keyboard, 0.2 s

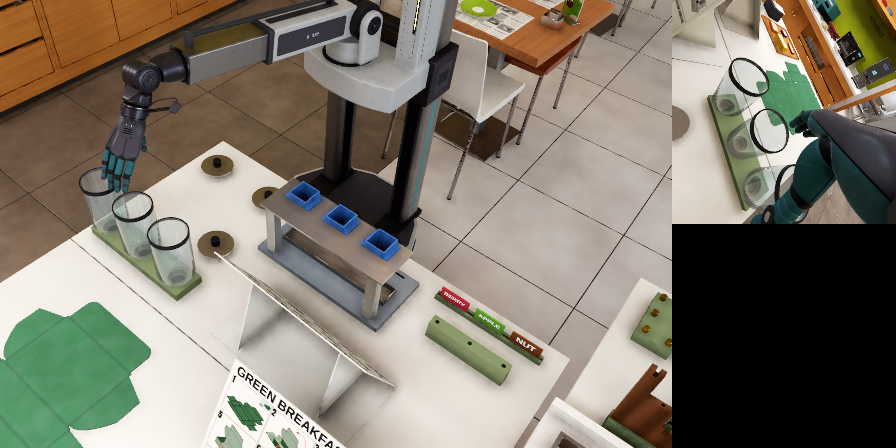R -433 1039 1125, -16 98 12, -17 9 -98, 93, tips 15 -23 115, 21 116 111, 4 118 115, -12 118 111, -29 114 89. Base. Camera 2067, 4 73 68, 100 -6 0

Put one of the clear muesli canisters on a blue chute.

> a46 f9 w5 e4 l4
